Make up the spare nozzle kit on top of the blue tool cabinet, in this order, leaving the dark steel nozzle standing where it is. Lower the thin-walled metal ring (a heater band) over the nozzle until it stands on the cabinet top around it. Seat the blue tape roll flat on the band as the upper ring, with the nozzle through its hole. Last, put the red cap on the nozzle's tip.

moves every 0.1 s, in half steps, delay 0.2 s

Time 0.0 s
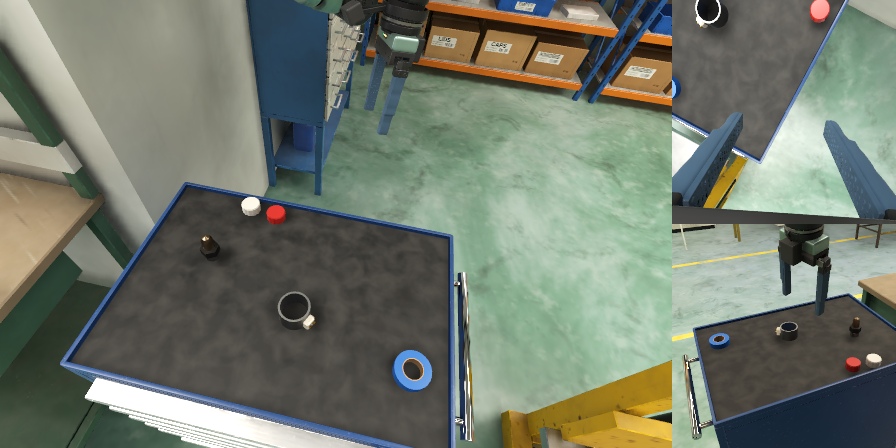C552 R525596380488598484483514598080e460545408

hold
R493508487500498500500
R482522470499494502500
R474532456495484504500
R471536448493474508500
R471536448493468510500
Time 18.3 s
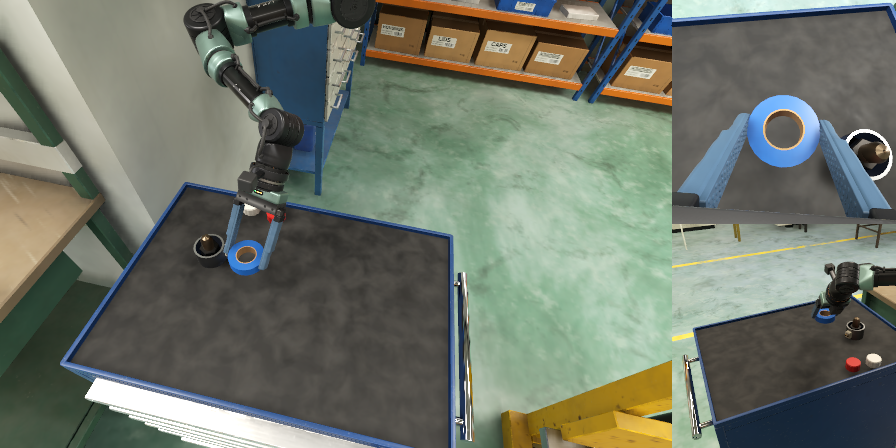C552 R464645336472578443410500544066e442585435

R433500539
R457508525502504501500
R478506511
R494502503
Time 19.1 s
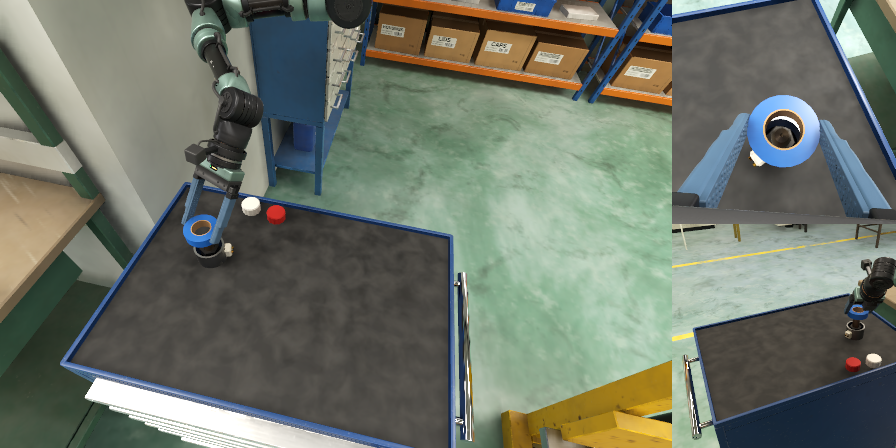C552 R443644348465578448417500555066e438583451

R500548500
R500540500
R502524501
R502510501500500500514
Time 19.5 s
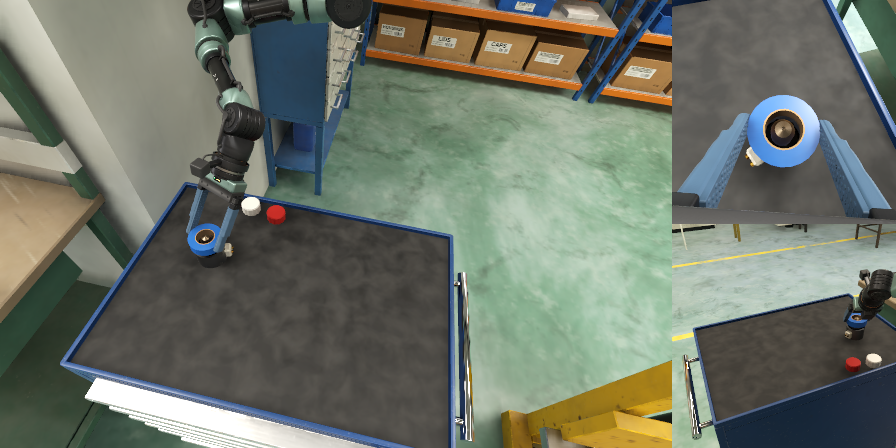C552 R443653348465578448417500555066e439587451

hold
hold
hold
hold
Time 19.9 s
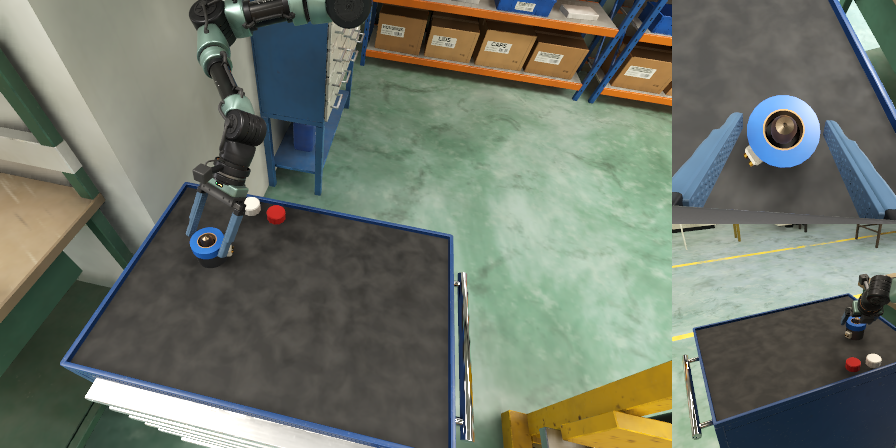C552 R443655349465578448417500555080e440589451

hold
R509482509
R520468518500502500500
R538474534502512496500
R552490551506524494480
R558502557506530494500
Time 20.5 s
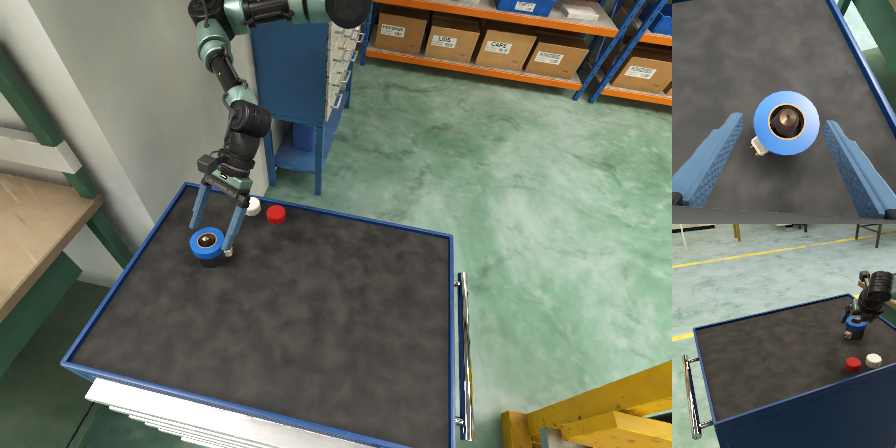C552 R446651351465578449418500557080e439587452

R560508557507532492500
R560512557508532493500
R560512557508532493500
R559516555508530493500
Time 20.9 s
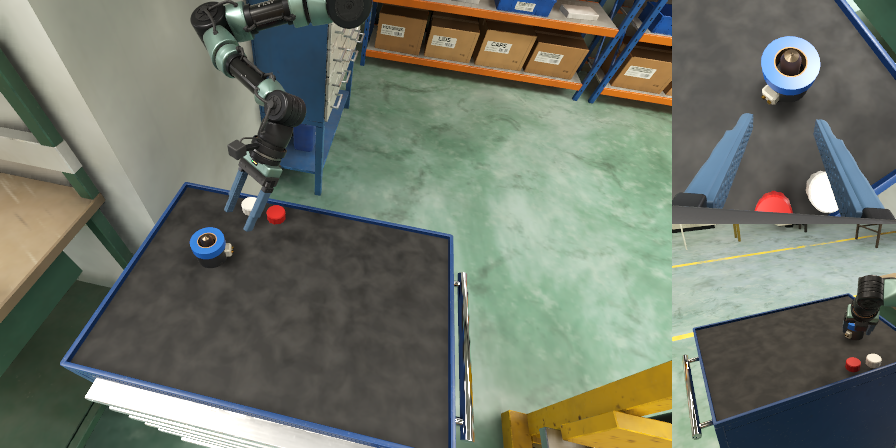C552 R459651364459582461432502574060e440591450

R556520553508528493500e513524464
R541524538506520494500e506502469
R524524522e506500481
R512516511e504504493
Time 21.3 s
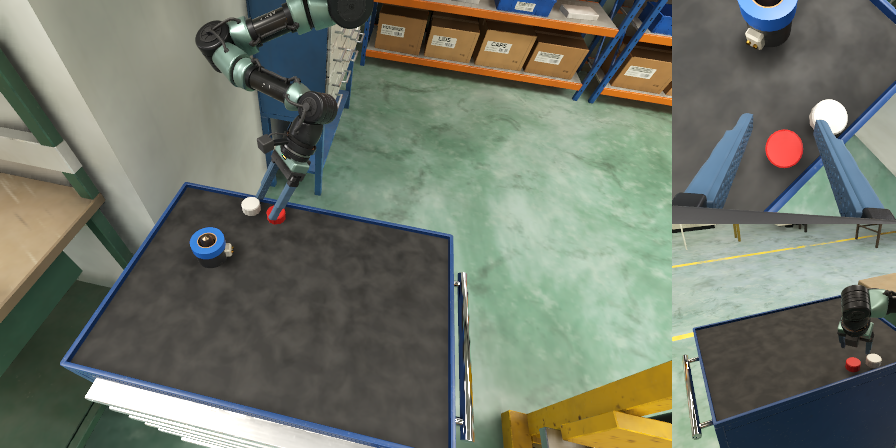C552 R472655376456586474450501587060e443598442

hold
hold
hold
R498516499
R497532501
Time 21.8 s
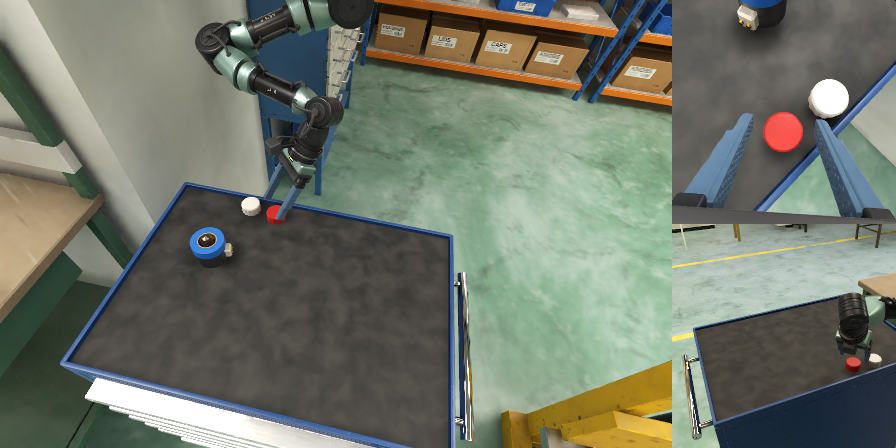C552 R474658378456586476452500587060e443598440

R497536501500502500500
R498530499
R500518500
hold
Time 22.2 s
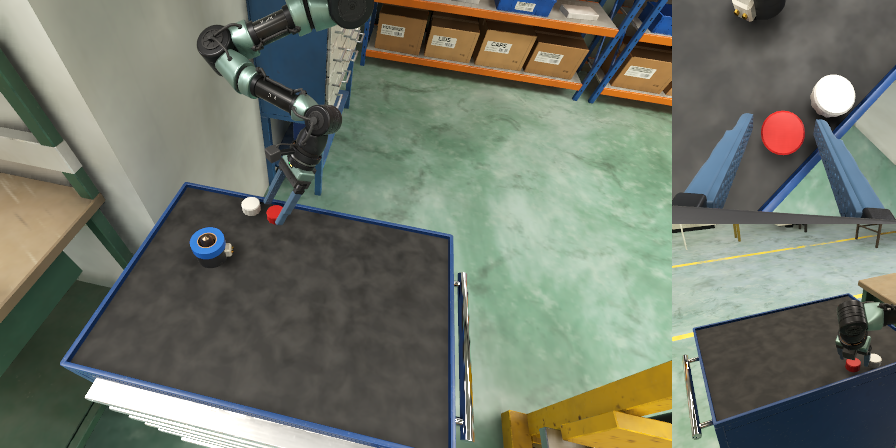C552 R474663378456586476452500588060e444600441

hold
hold
R500500500500500500460
R500500500500500500460
R500500500500500500460
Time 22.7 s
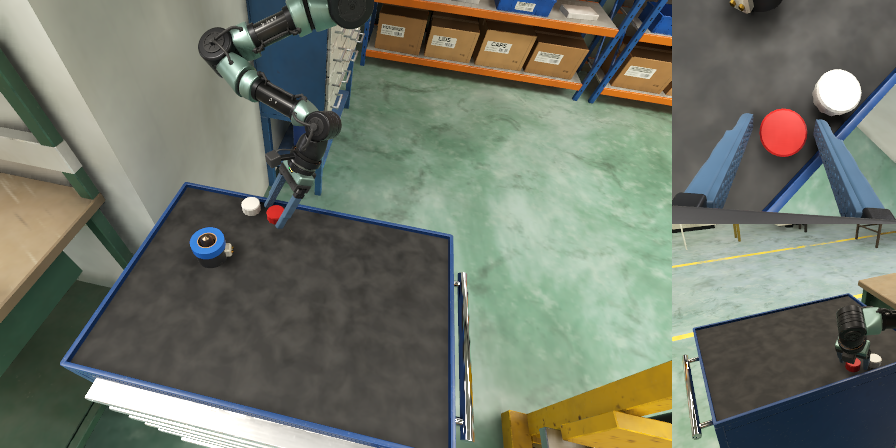C552 R474665378456587476452500588060e444600441

R500500500500500500460
R500500500500500500490
R500500500500500500490
R497488496500498500490
R494466494
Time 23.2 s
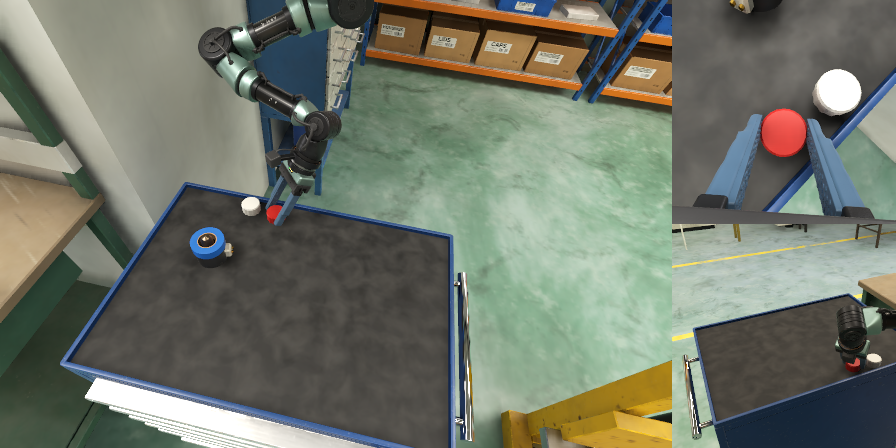C552 R474665378456587476452500588042e444600441

R482450483500494500500
R463444464500484500500
R446448448500474500500
R438456442500468500500
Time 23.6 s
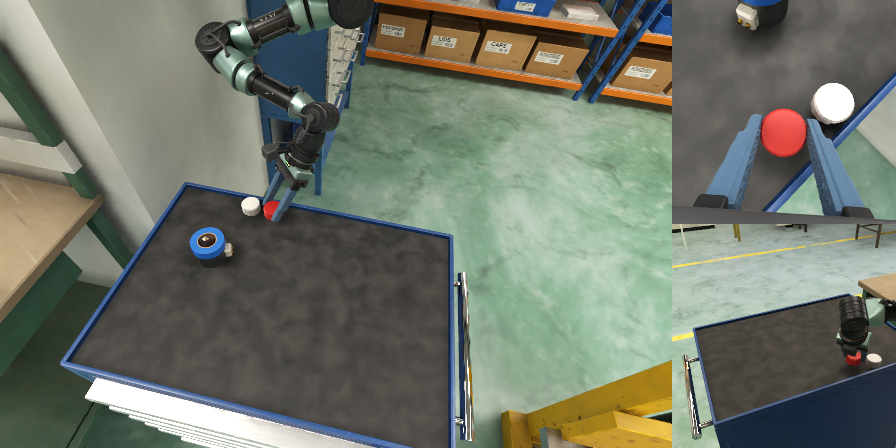C552 R472659376457587475450500587042e443597441

R436462438500466500500
R435466435500466500500
R434470437497468501500
R438476439497470501500
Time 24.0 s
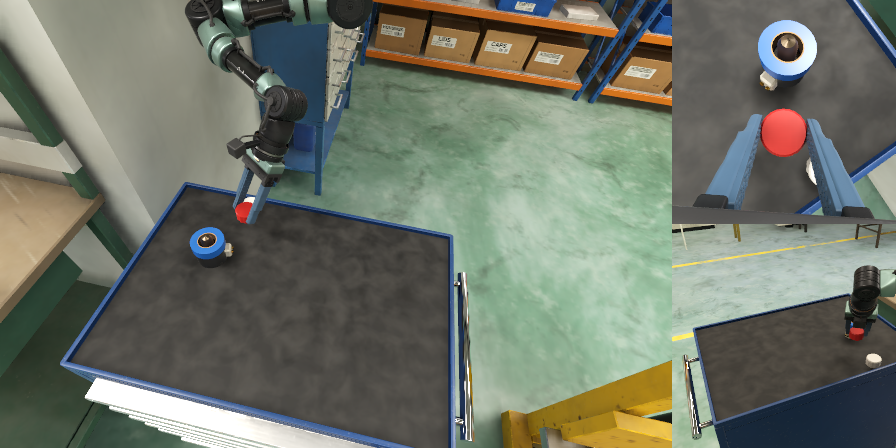C552 R459649363464587466432500573042e439585446

R448490449500478500500
R467512468500488500500
R484516484
R496510495
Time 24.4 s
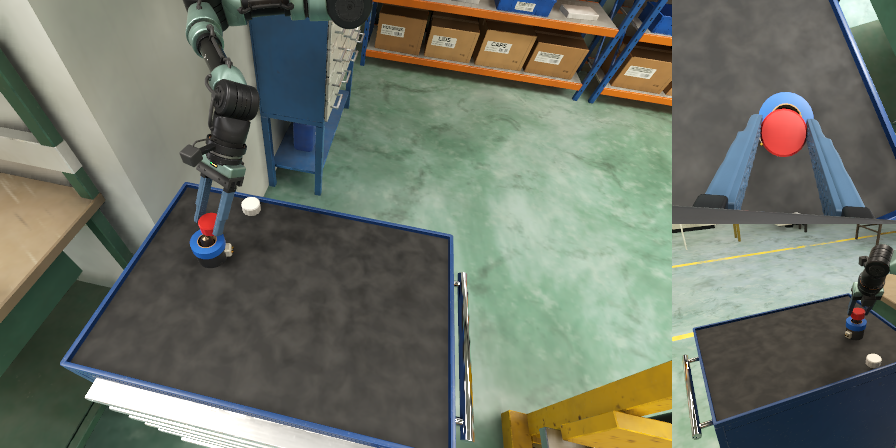C552 R445644350472587459418500557042e438580447

hold
hold
hold
R500502500
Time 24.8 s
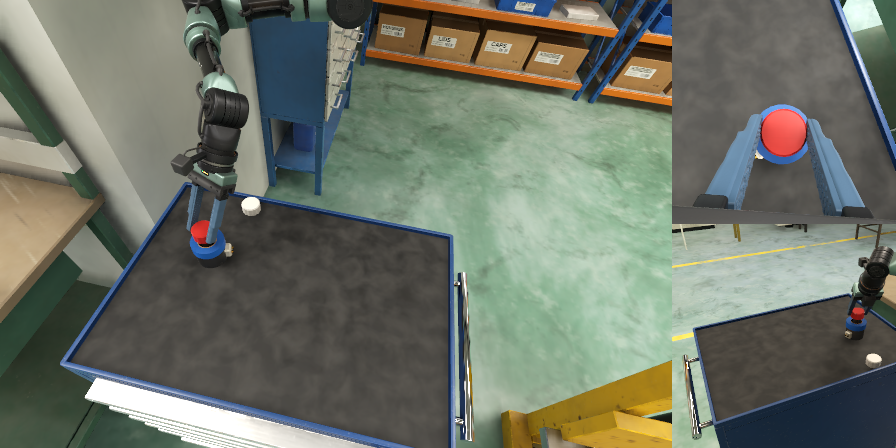C552 R443646348472587458417500555042e439581446

R498504499
R498506499
R500506500
hold
hold
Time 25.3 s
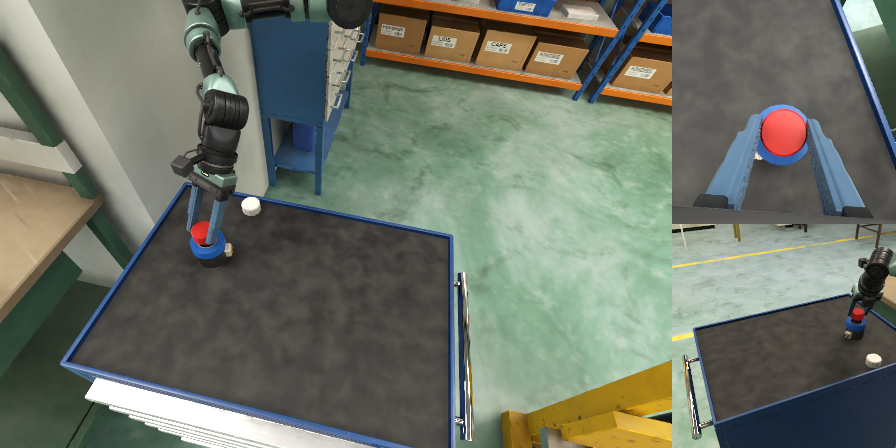C552 R443647348472587458417500555042e439582446

R500500500500500500516
hold
hold
R500500500
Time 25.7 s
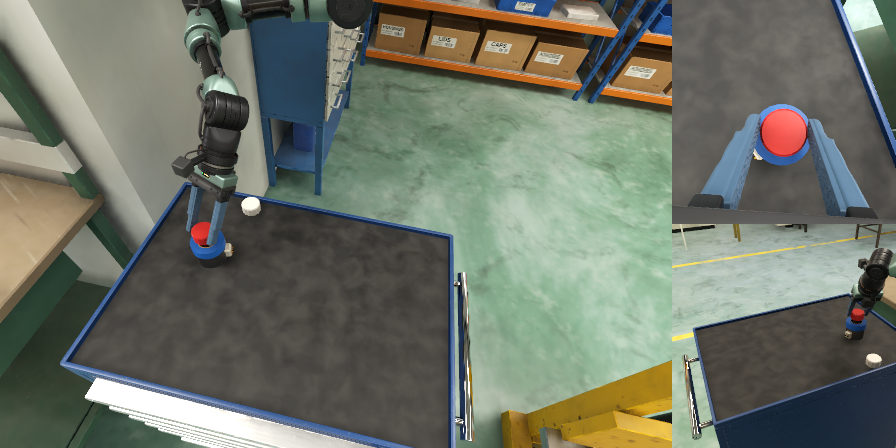C552 R443647348472586458417500555053e439582446

R505488507500500500522
R513468518
R520446531
R525428541
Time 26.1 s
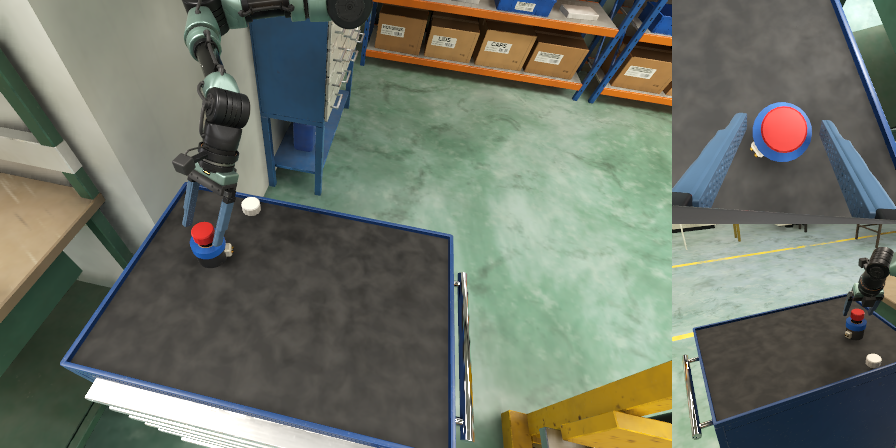C552 R444645349472587458417500555079e439581447

R526430539
R520446531
R511466517
R505486507
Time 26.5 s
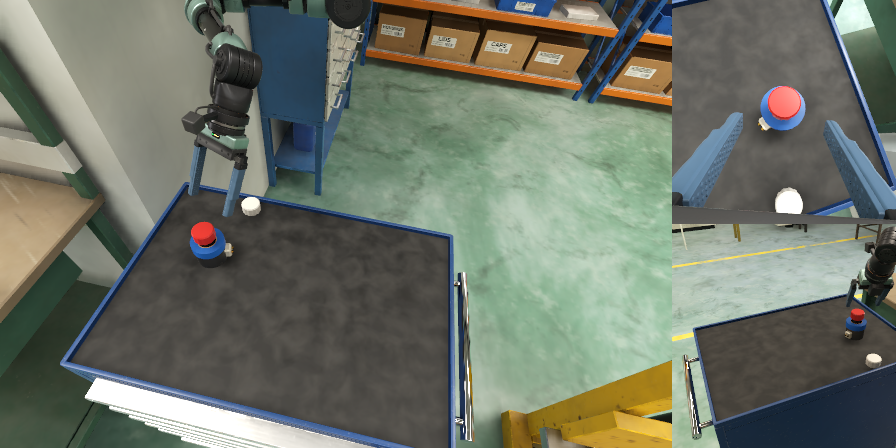C552 R449631358472586458417500555080e438574453

hold
hold
hold
hold
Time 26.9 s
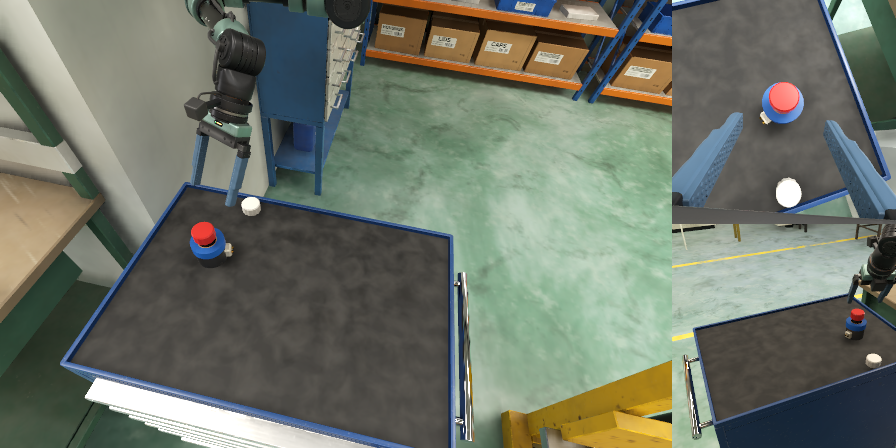C552 R450628359472586458417500555080e438571455

hold
hold
hold
hold
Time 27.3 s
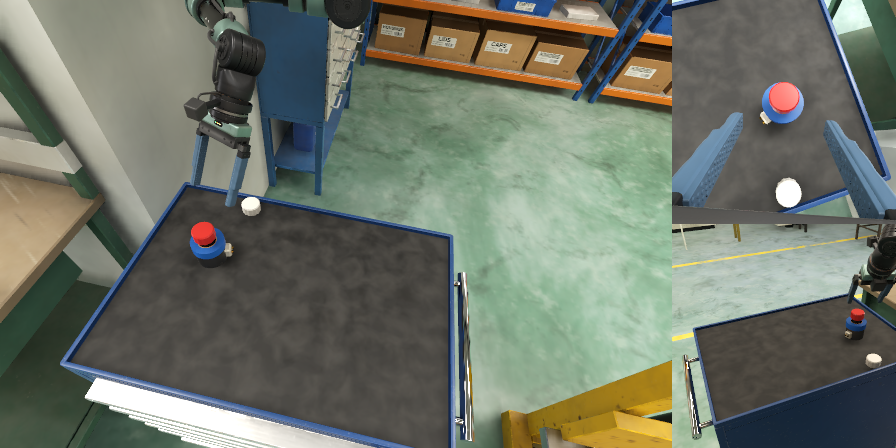C552 R450628359472587458417500555080e438571455

hold
hold
hold
hold
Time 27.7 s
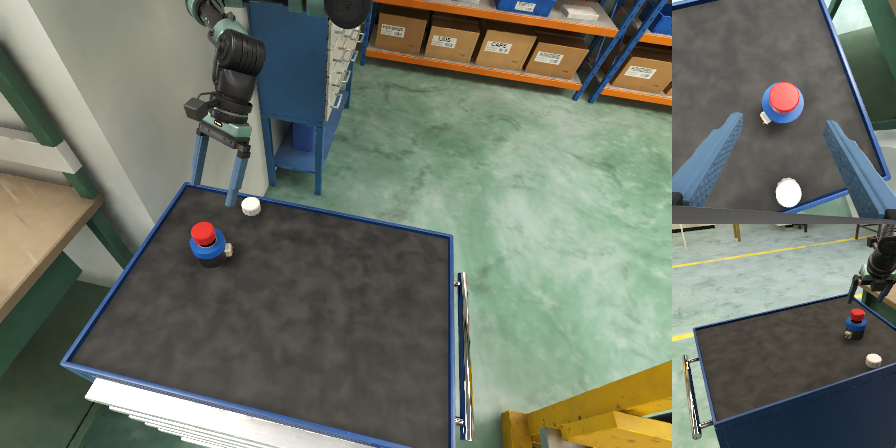C552 R450628359472587458417500555080e438571455

done
